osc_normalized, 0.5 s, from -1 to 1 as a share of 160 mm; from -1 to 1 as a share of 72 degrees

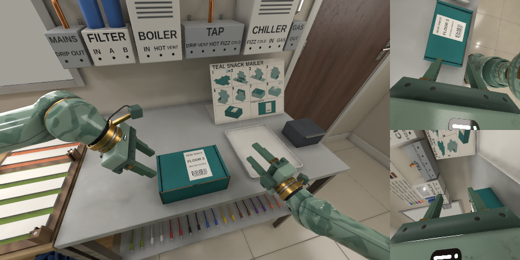R 447 -288 911, 97 23 2, 2 2 -100, 60. L 449 37 968, 1 -53 -85, -100 -1 -1, 60. Base. Head -14 42. Camera 174 -20 1314, 72 -18 -67, -24 -97 0

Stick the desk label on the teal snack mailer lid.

[0.000, 0.000, 0.000, 0.000, 0.000, 0.000, -0.08, 0.000, 0.081, 0.035, 0.000, 0.000, 0.000, -0.09, 0.000, 0.000, 0.000, 0.000, 0.000]
